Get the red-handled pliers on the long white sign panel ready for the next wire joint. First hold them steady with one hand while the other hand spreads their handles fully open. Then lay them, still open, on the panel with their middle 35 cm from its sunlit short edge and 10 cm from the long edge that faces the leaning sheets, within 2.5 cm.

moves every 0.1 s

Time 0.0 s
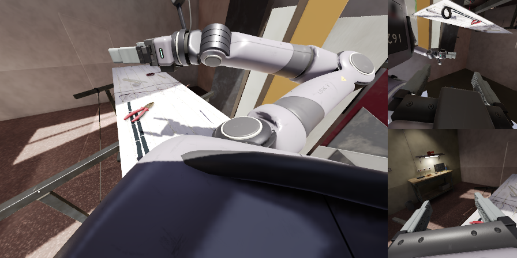C537 R457509348403507525525495597094e581521331 L429526242534506594407490534094e425583153

R500500500500500500460
R501499503499502500460
R501498507498504499460
R501497514496508497500
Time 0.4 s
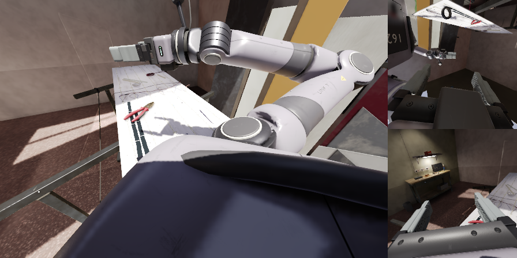C537 R457509350405508529529497596079e580520331 L429526242534506594407490534094e425583153

R500499521494512496500
R498503525493515496463
R494509525492517496500
R490515521492517495500
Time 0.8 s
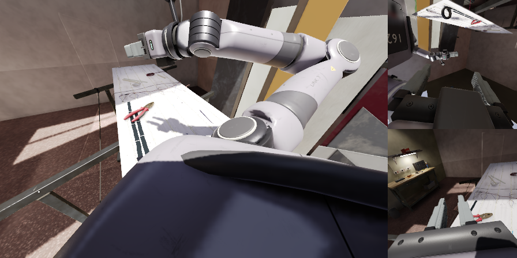C537 R455511360414518547549505587027e575516336 L429526242534506594407490534094e425583153

R488519517492517495500
R488521514492517495500
R488522511492517496500e461493529
R489523508492517496500
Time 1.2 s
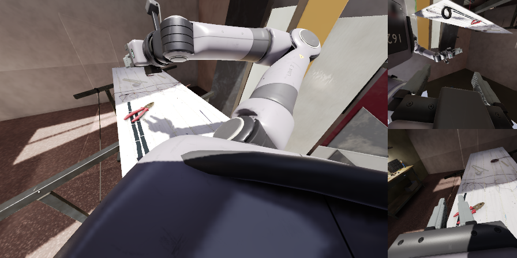C537 R450520366429530564569510572027e561511347 L429526242534506594407490534094e425583153

R489523507492516495500e457499526
R490522506493515495500e458496519
R491522506493515495500e463482507
R491522505493515496500e464469496
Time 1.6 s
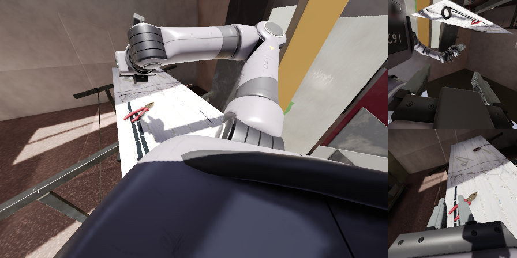C537 R446529368447542574584512553027e544507355 L429526242534506594407490534094e425583153

R490523503492516495500e462465492
R489525503492517495500
R489526504492517495500
R490526504492516495500
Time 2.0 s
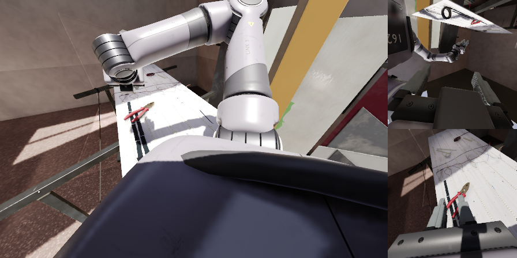C537 R442538370467553578594511532027e527494351 L429526242534506594407490534094e425583153

R491525504491516495500
R492525504491517495500
R493525504492517496500e463506501
R493525505492516496500e466513504
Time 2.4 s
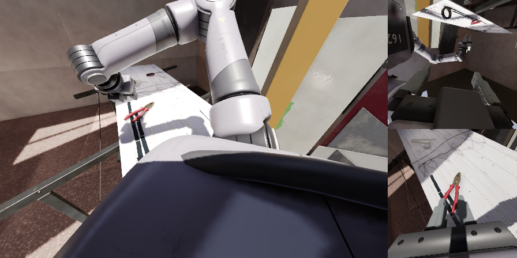C537 R438551372493565576600506504027e510492349 L429526242534506594407490534094e425583153

R495524507492516496500e471512502
R496521507493514496500e475512501
R497517506495510497500e483513504
R499512506497505498500e491511505
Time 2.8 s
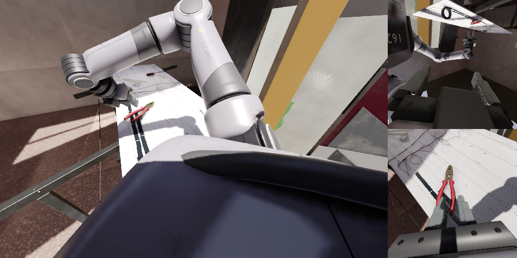C537 R437559375510572569599500486027e499497350 L429526242534506594407490534094e425583153

R500506504e497506504
hold
hold
hold
R501503505
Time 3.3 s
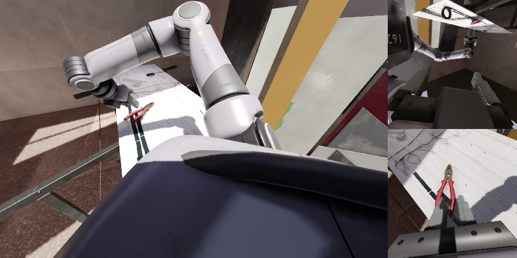C537 R437560375510572569599500485027e498499351 L429526242534506594407490534094e425583153

R501508510
R502516518
R502522523
R502525524
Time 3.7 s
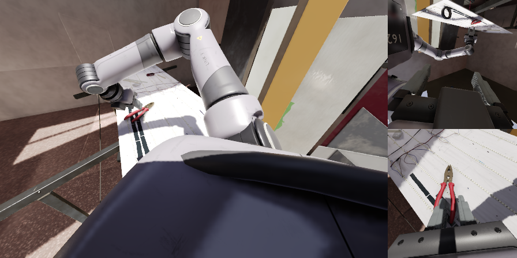C537 R437565381510572569599500485027e499502353 L429526242534506594407490534094e425583153

R502524521
R502520516
R502515511
R501510507
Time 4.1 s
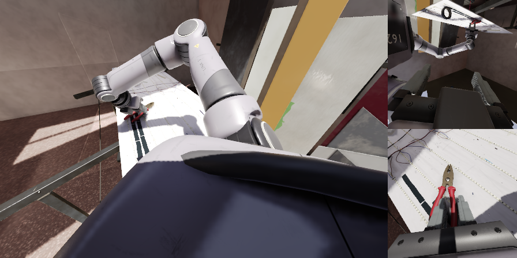C537 R438574389511572569599500485027e498507355 L429526242534506594407490534094e425583153

R500506504500500500473
R500503502
hold
R500501500
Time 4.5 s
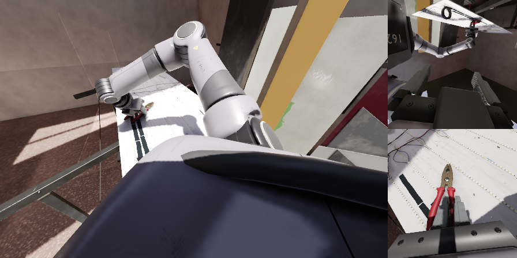C537 R438576390511572569599500485014e498508356 L429526242534506594407490534094e425583153

hold
hold
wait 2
R500491499 L502501505500501503460
R501482497500498501500 L505501510500501507460
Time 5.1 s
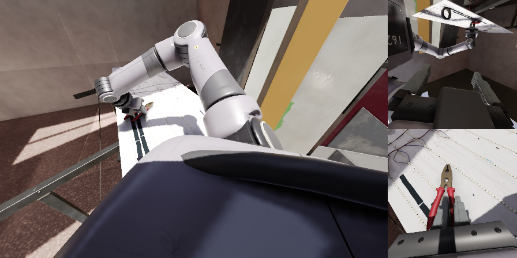C537 R438575390511572569599499485014e498507356 L429527243534507594407489535094e425583154

R501474494500493501500 L510502516500502511460
R501473490500487500500 L513503521500502515500
R501475488500483500500 L514504525500503517460
R502479486500482500500 L514504527500503518471
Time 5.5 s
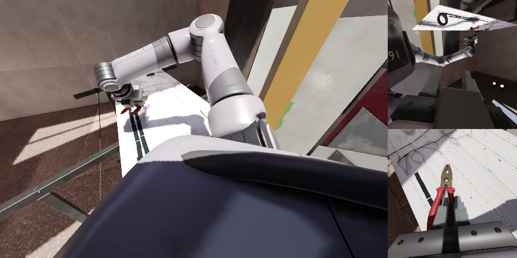C537 R439564386496572569600500505014e508504356 L435528253535515592413468538033e421580160

R503481483500481500500 L515505527499503519500
R503482482500481500500e530508506 L515505527499503519500
R503484481500481500500 L514505527500503519500
R504486480500481500500 L514505527500504519500
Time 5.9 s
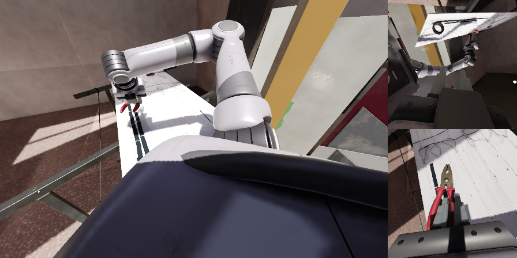C537 R440557379480572566596500529014e520506359 L440530263534524591425448542029e417575170

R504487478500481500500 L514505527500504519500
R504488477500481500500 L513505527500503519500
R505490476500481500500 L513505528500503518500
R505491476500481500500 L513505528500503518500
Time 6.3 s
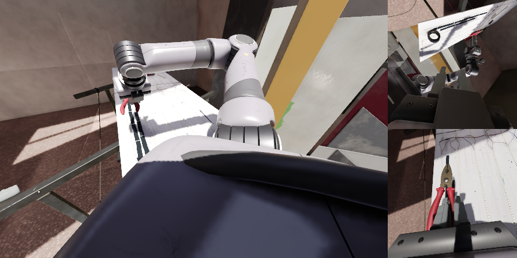C537 R442553369462572558584500555014e531514361 L446532275531533589445430545029e414568180

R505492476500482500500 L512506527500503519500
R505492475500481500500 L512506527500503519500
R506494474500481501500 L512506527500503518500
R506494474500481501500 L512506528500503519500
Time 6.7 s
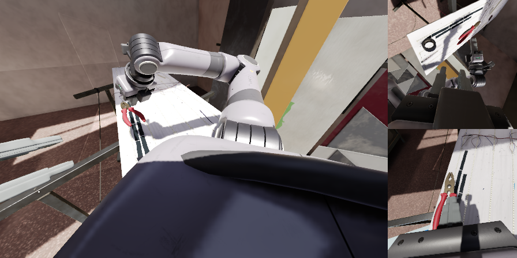C537 R444549358445571544563500578000e537526363 L452535288524542588471417547029e413561190

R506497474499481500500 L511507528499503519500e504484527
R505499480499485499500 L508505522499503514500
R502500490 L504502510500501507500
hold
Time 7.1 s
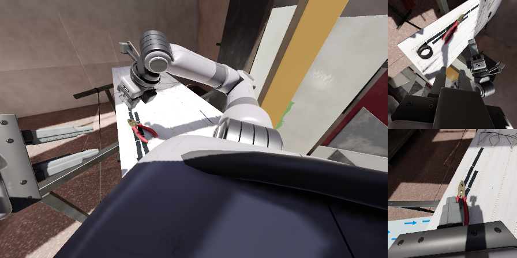C537 R446548351439572534549500587000e538537364 L455537295519546587487414549029e415555198

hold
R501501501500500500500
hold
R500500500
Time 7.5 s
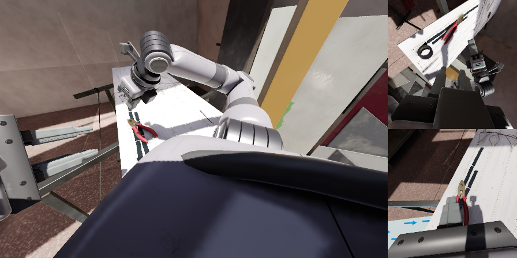C537 R446548351439572534549500587000e538538364 L455537295519546587486414548029e415556198

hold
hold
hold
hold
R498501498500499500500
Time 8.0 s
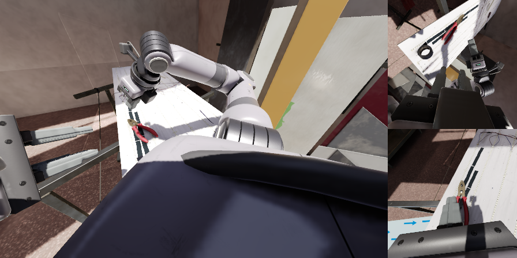C537 R446548351439572534549500587000e538538364 L455537295519546587486414548029e415556198

R497502497501498499500
R496503496502497498500
R495504495502497498500e504482499
R496506496501497498500e507476496
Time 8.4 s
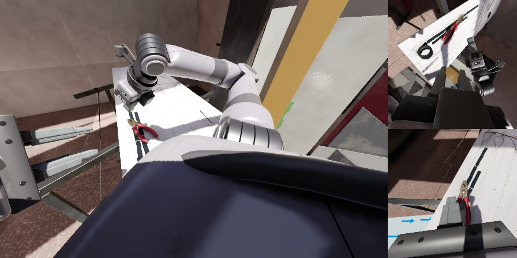C537 R444550349440573533545497589000e538532364 L455537295519546587486414548029e415556198

R499507499501498498500e510475494
R502508503500499498500e512477492
R505509506499500498500e513478490
R507509509499502499500e517478489
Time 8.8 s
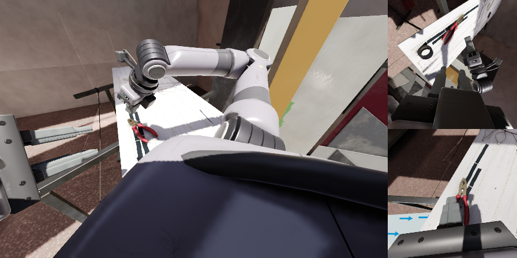C537 R445553351441574532544496590000e543522360 L455536295519546587486414548029e415556198

R510509512499503499500e518480488
R512508513498504500500e518484487
R512506513497505500500e517487488
R511505511497504501500
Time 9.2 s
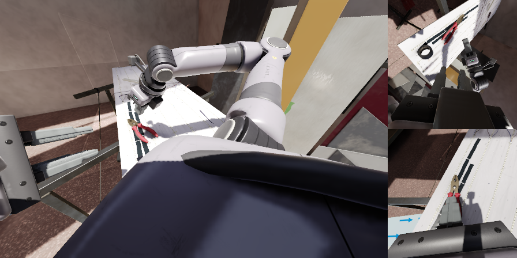C537 R450557356443575533549499587000e550515355 L455537295519546587486414548029e415556198

R508503508498503501500
R505502505499502500500
hold
hold
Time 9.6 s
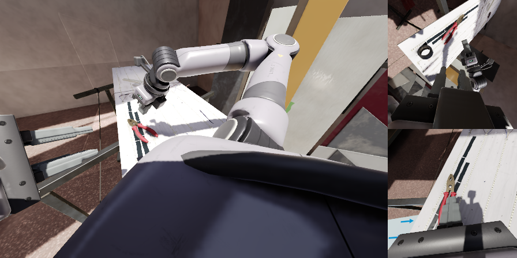C537 R452557358444576533551500586000e553513353 L455536295519546587486414548029e415556198

hold
R499504500500500501527
R498509501500501501500
R496515502
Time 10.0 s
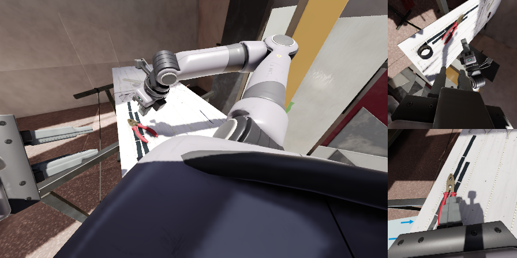C537 R451559358443575534552500586000e553514353 L455536295519546587486414548029e415556198

R495519503
R495522503
R496522502
R497521501
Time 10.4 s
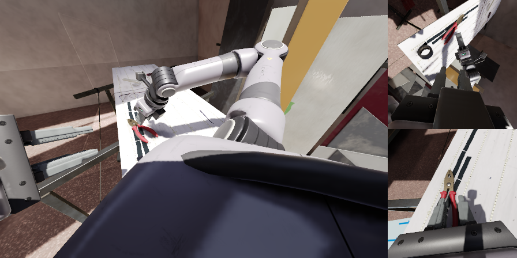C537 R449569359444575534552500585027e550516356 L455536295519546587486414548029e415556198

R498518501
R499515501
R500512500
R500508500
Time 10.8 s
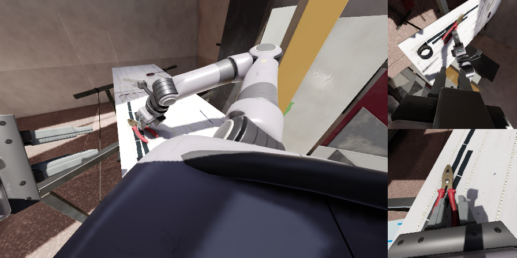C537 R448575359444575534552500585027e548518357 L455536295519546587486414548029e415556198

R500506500500500500473
hold
R500502500
hold
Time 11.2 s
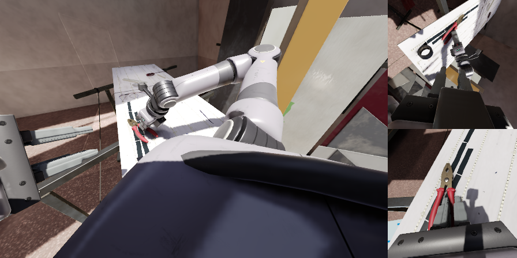C537 R448576359443575534552500585013e548519358 L455536295519546587486414548029e415556198

hold
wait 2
R501492499 L501501503500500502500
R501481498500499500500 L503502506500501504500
R499464494501494500500 L505503511500501507500
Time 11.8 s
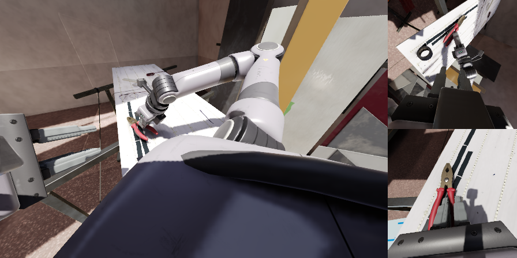C537 R449571358444576533551500586013e549517357 L455537297518546587490413549029e415555199

R499453487500488501500 L507504515500501510500
R501450478500484501500e515490488 L508506520500502513500
R502455470500483501500 L508507523500502514500
R502467464500484500500 L506507522500502513500
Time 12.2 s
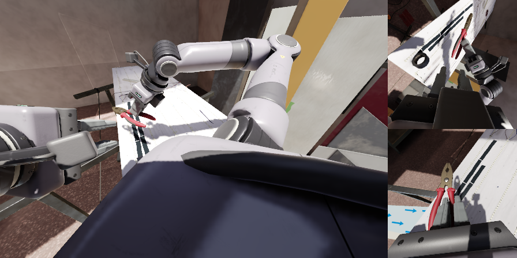C537 R449554350438575522533500594013e554513353 L458539304512549586505413549029e417550205

R503476462500485500500 L505507519500502511500
R502487467500488501500 L504506514
R501495478500493501500 L503504510501500502500
R500499488499496500500 L501503505
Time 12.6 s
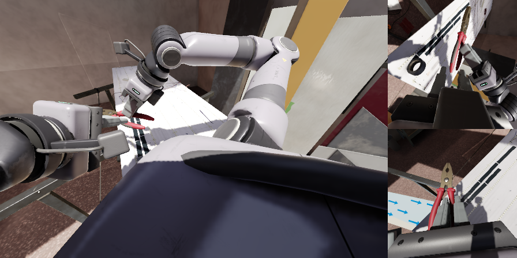C537 R450548337435575512517499599013e554515353 L460542311508550586514414548029e419548210

hold
R500499500500500500500 L500500500
hold
hold
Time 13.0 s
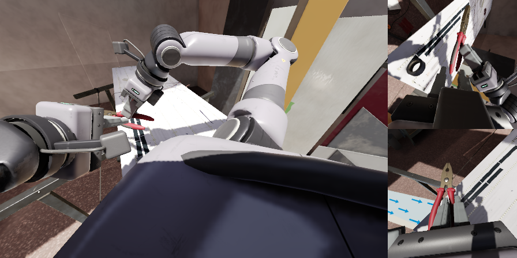C537 R450547336435575510516500599013e554515353 L460542311508549587514413548029e419548210

L502502504
L504505509
L505509515500499499500
L505512520
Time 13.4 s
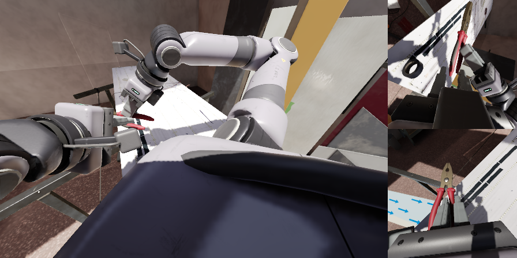C537 R450548336435575510516500599013e554515353 L461544315508549587514413548029e421549213

L505512521
L503511518
L501508513
L501505508500500500471
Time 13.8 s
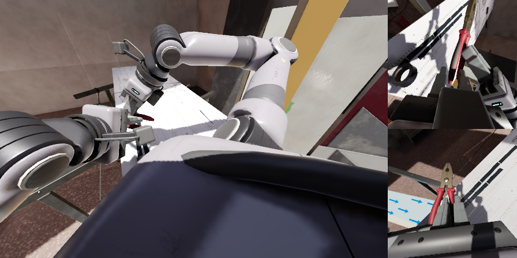C537 R450548336435576510516500599013e554515353 L462549323508549587513413548029e424550217

R500499499500500501500 L501503504
L500502502
L500500501
hold
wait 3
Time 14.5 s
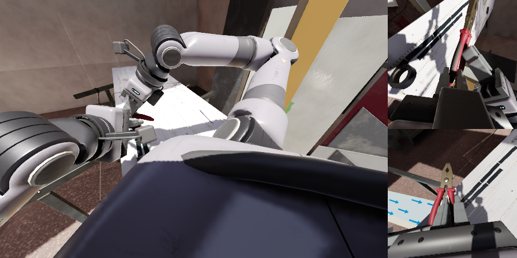C537 R450547336435575511516500599013e554515353 L463550324508549587513413548017e425550218

L498500496500504500500
R501500500 L495500492500510500500
L492501488500515500500e489507483
L489501486500518500500e490509483
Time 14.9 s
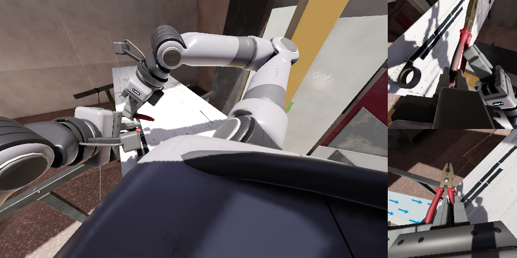C537 R450548336435575511516500599013e554515353 L461550322516550585518413547017e422551214

R500499499 L487500485500519500500e492509485
L486500486500519500500
L488500488500517500500
L490501491500514500500
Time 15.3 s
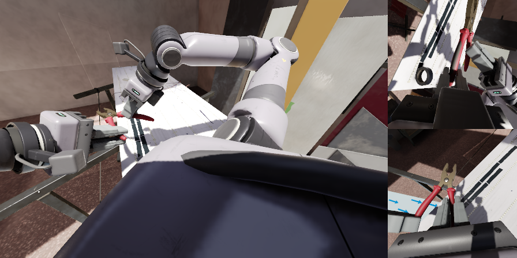C537 R450548336435575511516500599013e554515353 L455550315542549576531413539017e420554209

L492500494500510500500
L494500496500507500500
L497500498500504500500
hold
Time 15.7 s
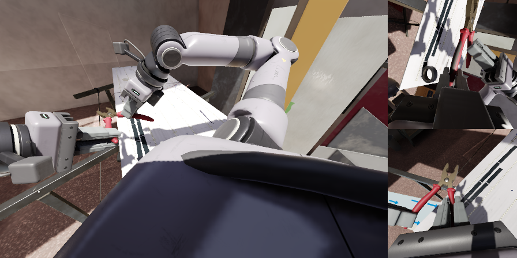C537 R450548336435575511517500599013e554515353 L453550313550549571535413535017e420555210

hold
L500500499500500500534
L500500499500499500500
hold
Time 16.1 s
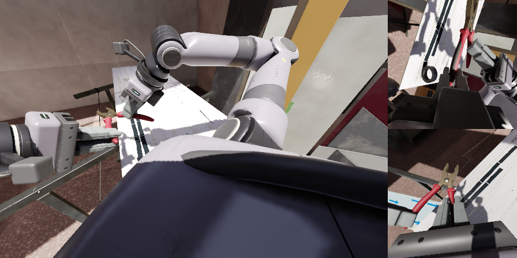C537 R450548336435575511516500599013e554515353 L453550313550549571535413535017e420555209

L500500500
hold
L500500500
hold
hold
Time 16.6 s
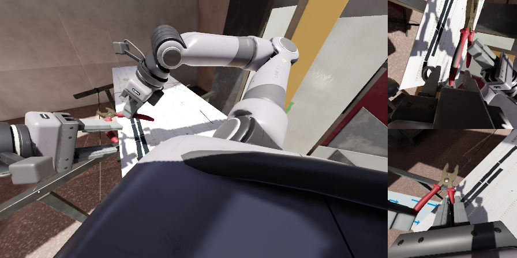C537 R450548336435575511516500599013e554515353 L453550313550549571535413535051e420555209

R505499506 L496496494
R510499515499501500500 L491491487
R517499526499506501500 L485482478
R523500535500511501500 L482476473
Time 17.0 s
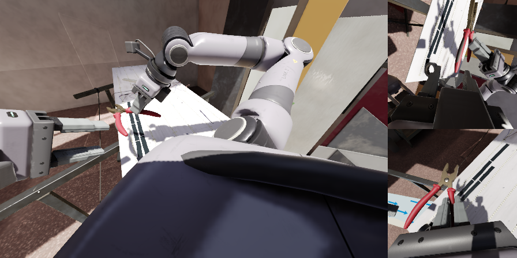C537 R455548344435575513521501598013e560515349 L448544307549549572535413536051e418554205

R529501541500513500500 L480473471
R531503544500514500500e527495472 L481472472
R531504546500515501500e523496474 L485476478
R531505546500515500500e518496478 L490482486
